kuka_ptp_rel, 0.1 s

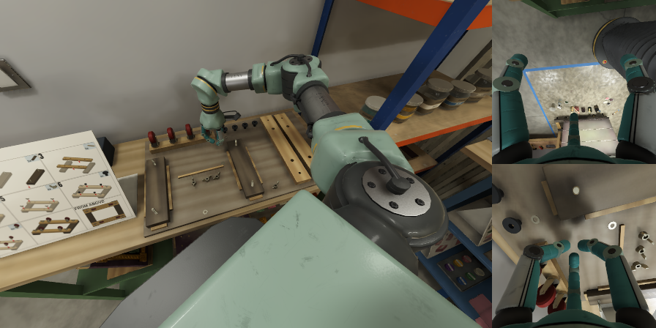R joints 86 46 -100 81 -118 92 77, 556 -322 70, 0 0 -100, -36 93 0, 14, tips 0 -15 146, 13 8 146, -13 8 146. L joints -10 121 12 122 -89 89 -82, 347 396 282, 0 0 -100, 0 -100 0, 142, tips 0 82 147, 71 -41 147, -71 -41 147. Torso joints 430. Base. Head -42 52. Camera 81 -50 598, 45 -42 -79, -68 -74 0

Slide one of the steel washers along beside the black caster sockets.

R: PTP_REL {A1 -0.23, A2 -0.32, A3 0.05, A4 -4.03, A5 0.82, A6 -0.09, A7 -2.74}
R: GRIP(16.4)
